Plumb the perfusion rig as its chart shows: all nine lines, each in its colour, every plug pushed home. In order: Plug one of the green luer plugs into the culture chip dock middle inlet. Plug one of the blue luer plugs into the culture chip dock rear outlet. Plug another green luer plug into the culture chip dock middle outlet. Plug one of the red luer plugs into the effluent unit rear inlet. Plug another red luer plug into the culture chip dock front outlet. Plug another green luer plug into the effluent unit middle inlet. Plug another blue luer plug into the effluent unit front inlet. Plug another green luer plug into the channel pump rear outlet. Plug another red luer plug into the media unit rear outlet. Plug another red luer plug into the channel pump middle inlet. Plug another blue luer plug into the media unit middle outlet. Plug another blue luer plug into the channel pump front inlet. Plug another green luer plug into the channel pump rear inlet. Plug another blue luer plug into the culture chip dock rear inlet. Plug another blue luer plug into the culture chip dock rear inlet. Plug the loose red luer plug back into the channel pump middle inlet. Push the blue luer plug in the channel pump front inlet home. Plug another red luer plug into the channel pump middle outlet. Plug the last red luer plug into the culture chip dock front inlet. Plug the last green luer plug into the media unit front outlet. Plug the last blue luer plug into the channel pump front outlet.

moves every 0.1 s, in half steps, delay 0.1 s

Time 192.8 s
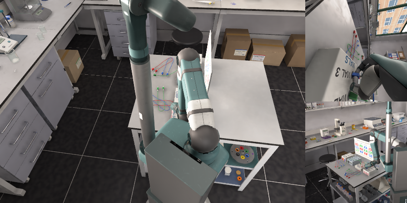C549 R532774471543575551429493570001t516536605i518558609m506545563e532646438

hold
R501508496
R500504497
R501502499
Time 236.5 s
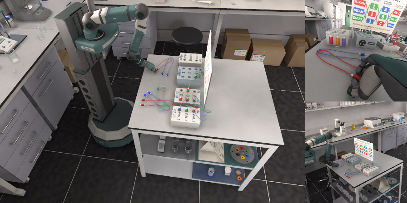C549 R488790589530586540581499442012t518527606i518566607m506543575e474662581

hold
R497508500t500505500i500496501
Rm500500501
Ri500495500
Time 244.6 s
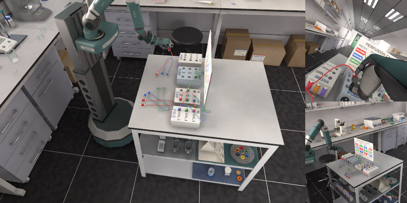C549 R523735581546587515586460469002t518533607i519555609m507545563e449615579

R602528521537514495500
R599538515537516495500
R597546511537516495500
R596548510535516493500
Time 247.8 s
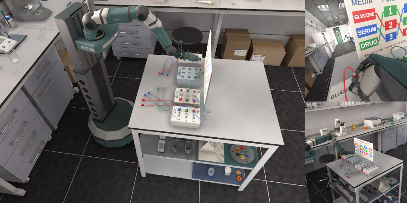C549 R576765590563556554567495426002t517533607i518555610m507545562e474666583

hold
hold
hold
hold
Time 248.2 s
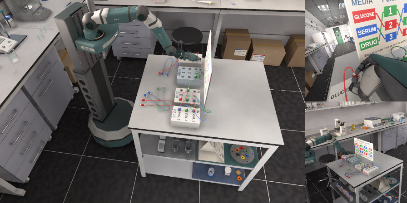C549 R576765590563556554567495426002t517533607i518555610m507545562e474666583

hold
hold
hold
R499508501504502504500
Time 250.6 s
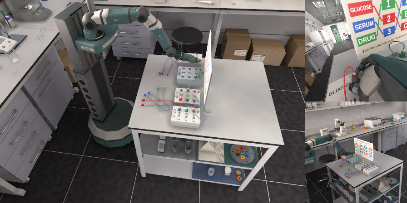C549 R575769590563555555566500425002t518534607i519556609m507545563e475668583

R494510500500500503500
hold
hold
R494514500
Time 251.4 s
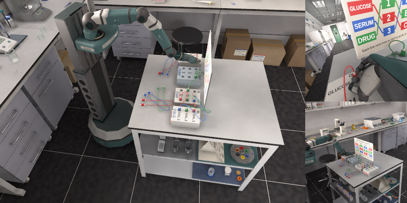C549 R575770590563556555566500425002t519534606i519556609m507545563e475670582

R494520503
R493516501
hold
R494510500
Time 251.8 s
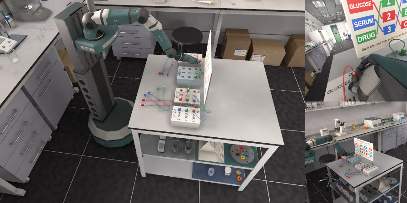C549 R575771590563556555566500425002t519534606i519556609m507545563e475670583

R494506500
R494504500
hold
hold
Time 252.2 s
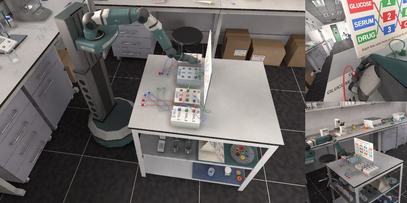C549 R575771590562556555566500425002t519534607i519556609m507545563e475670583

R494508500
R494512500
R494516500
R494520500t499515491i504481486
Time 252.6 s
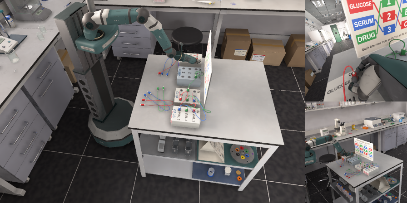C549 R575771590562556555566500425002t519534607i519556609m507545563e475670583

R493522501
R493524501t501516490i504481487
hold
hold
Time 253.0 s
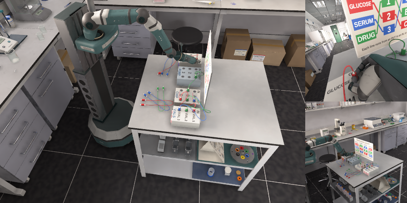C549 R575771590563555555566500425002t520534606i518556610m507545563e475671583

R496516501
R496512501
R494510500
hold
hold
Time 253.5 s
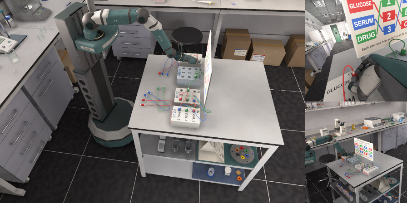C549 R575771590562556555566500425002t520534606i518556610m507545563e475670582

R500500500500500500500
hold
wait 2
Rt500514493i504484489
R499504501t500506497i502493496
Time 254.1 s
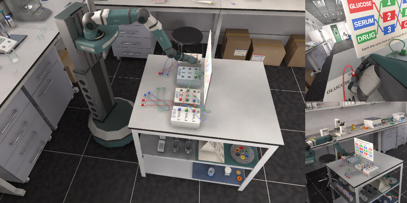C549 R575771590562556555566500425002t520534606i518556610m507545563e475670582

R496510501501500501500t500499500i500501500
Rt500497501i499503500
Rt500495501i499505500
Rt498492501i498510499m500498503
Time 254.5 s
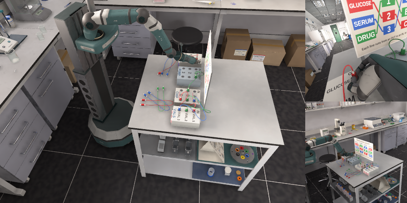C549 R575771590562556555566500425005t521531607i518558610m506545563e475670583

Rt497497499i499508498m500499504
Rt498501499i500503498m500499510
Rt499503499m500500510
hold
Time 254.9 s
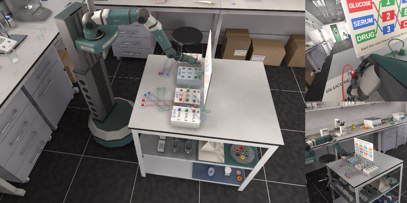C549 R575771590562556554566500425011t518528607i517566608m506543569e475670582

Rm500501508
R501508504m500502507
Rm500503507
Rt499496500i499504500
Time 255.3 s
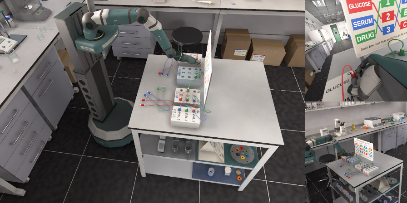C549 R575771589562556554566500425009t518529606i518565608m506542576e475670582

R499506501t497484503i497515503
R494502500503502500500t497484505i498515504
R489494494
R480484488503502500500i499505502
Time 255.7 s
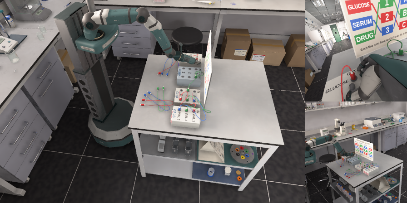C549 R574771589562556554565500424031t515515610i516578611m506545580e475669582

R475474483501504501500i500503501m500499496
R472466480500504500500i500501500m500499494
R465460476500504500500m500499495
R458454474499504501500
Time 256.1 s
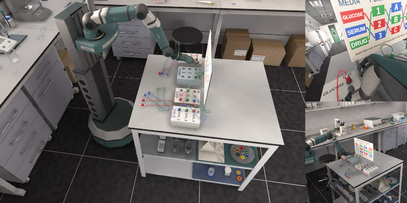C549 R567764584564556552563501422035t515512611i515582612m506544575e473659580

R441446471499504501500
R427446468497504503500t501503497i501496496
R414452469496506504500t502512495i502488496
R407460471497504506500i502488497
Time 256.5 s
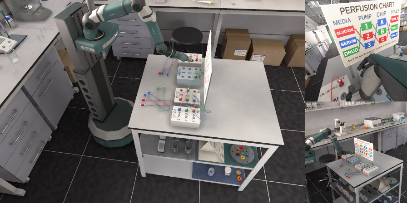C549 R555754578565558550561500420032t516515610i516579609m506544575e470647577

R400470472497506506500t501509498i501490499
R397478475496506504500t501507499
R394488477496506504500t500498500i500499499
R394496480497506506500t500500499i501495498m500500498
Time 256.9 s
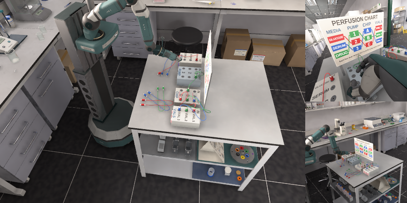C549 R534749571565561545557500418014t517527606i517567608m506544575e463634574

R393508482497506506500t500501500i500498500m500499500
R393518485496506504500m500500501
R397532489496504504500i500499500m500500501
R404546493497504506500t501507497i501493497m500500498
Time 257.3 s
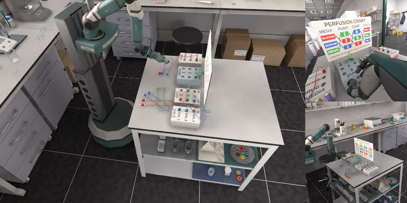C549 R512751567565564541554500416012t517527606i518565607m506543574e460631570

R417562500499504504500t500501500i500499500m500500499
R433578506499500504500i499502501m500500501
R456588512497498506500t500498501i499504502m500500501
R477590517497494506500
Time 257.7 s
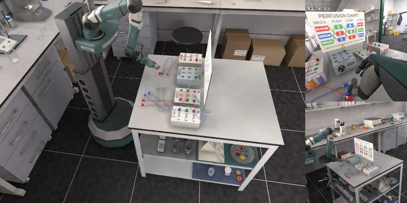C549 R496765568563567539553500415009t517529606i518564607m506543574e466643565

R496580518497494503500
R507566516499494501500
R508546511
R507528507500498503500
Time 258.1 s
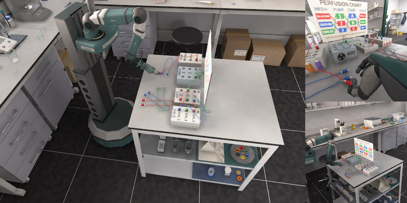C549 R495780571560569541556500417010t517529606i517565608m506543574e472661566

R504512504
R501504501
R500500500500500500500
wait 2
R508502503499498499500
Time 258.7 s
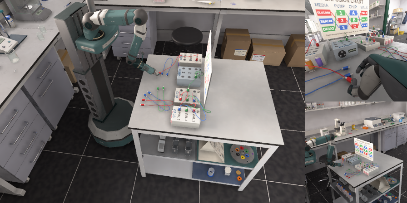C549 R496783572559570541557501418010t517529606i517565608m506543574e472664567

R518504507
R530508513500496500500
R538510516500494500500
R544512519500492500500
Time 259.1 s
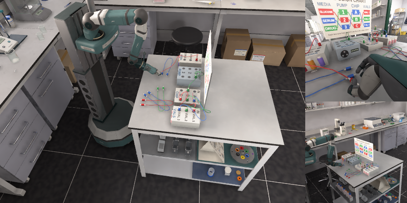C549 R500784574558569543559500419010t517529606i517565608m506543574e473664569

R542514520500492500500
R535516516
R524518510500496500500
R504516501
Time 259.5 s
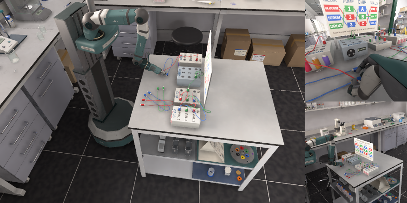C549 R509787578556569545563500422010t517529606i517565608m506543574e474666573

R487510496500502500500
R476506490
R473506490500504500500m500500501
R476506493
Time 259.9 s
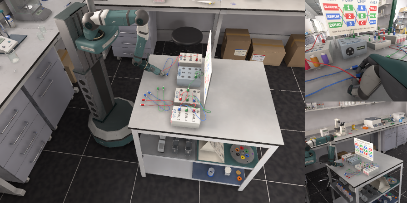C549 R506789576557570544562500421010t517529606i517565608m506543573e474668572

R480504494
R487502496500502500500
Rm500501501
hold
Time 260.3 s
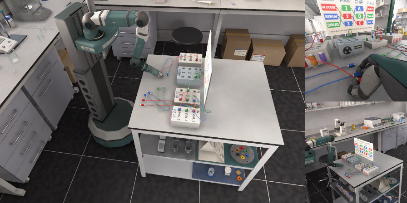C549 R503789575557569543561499421011t518529606i517565608m506543574e474669571

hold
Rt500500501
hold
hold
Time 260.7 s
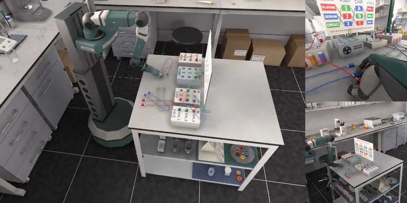C549 R503789575557569543561499421011t518529607i517565608m506544574e474669571

R496500499
R492500497501502501500t500500499i500499499
R487502496m499500501
R489504497503502500500
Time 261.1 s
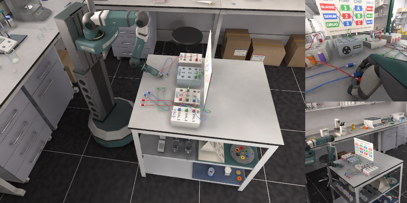C549 R502789575557570543560500420011t518528607i517565608m506544574e474669570

R490506498
R494506500
R497506500500500500500
Ri500499500
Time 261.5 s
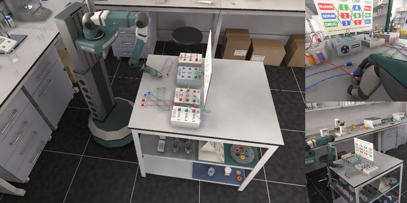C549 R500790574558569543559500420011t518528606i518565607m506544575e474671570

Rm501499500
Rt500505500i499500500m501500500
Ri500501500
hold
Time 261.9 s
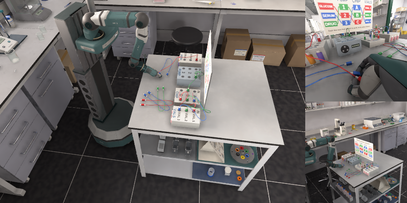C549 R500790575558569543559500420009t518530606i517565608m506543574e474671570

hold
Rt500498500i500499500
Rt500498499i500498499m500500498
Rt500499499m500500497
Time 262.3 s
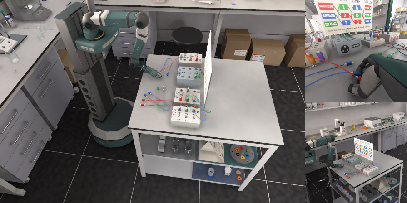C549 R500790575558569543559500420009t518531607i517566608m507544574e474671570

hold
Ri500499500m500500498
hold
hold
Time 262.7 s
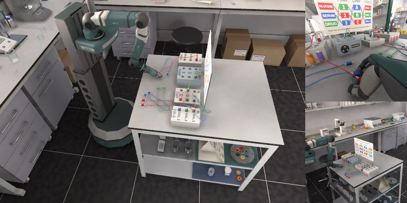C549 R500791575558569543559500420009t518530606i518564607m507544571e474671570

Rt500501500
hold
Ri500499500
hold
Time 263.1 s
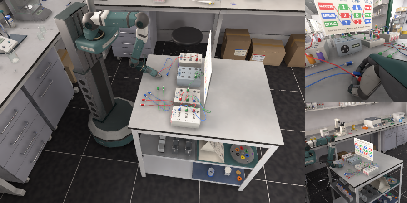C549 R500791575558569543559500420009t518531606i518564607m507544571e474671570

hold
Rt500501500
hold
hold
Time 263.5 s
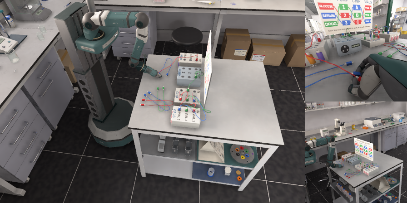C549 R500791575558569543559500420008t518531606i518564607m507544571e474671570

hold
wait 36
R501498504496496504500
R501498510491490511500
R503500517486484517500
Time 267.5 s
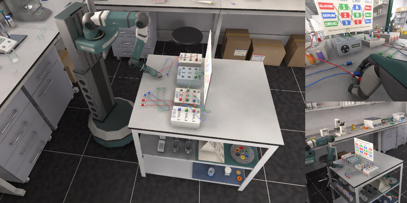C549 R500790575557570543560500420008t518531606i518564607m507544571e474670570

R504500521481478521500
R505500523479474521500
R505498523479474521500
R507498521480472520500t500501500
